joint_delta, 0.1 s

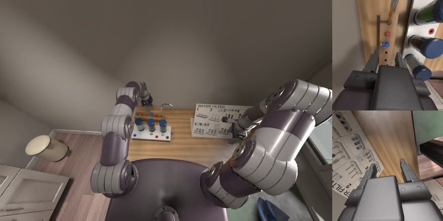R joints 33 12 35 108 0 25 69, 329 -365 280, 0 0 -100, -98 22 0, 68. L joints 3 68 14 48 11 52 -107, 596 179 174, -2 -16 -99, -99 12 0, 48. Torso joints 871. Base. Camera 17 4 938, 59 4 -81, 7 -100 0

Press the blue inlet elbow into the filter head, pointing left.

L505557489458530486524500 B500500500
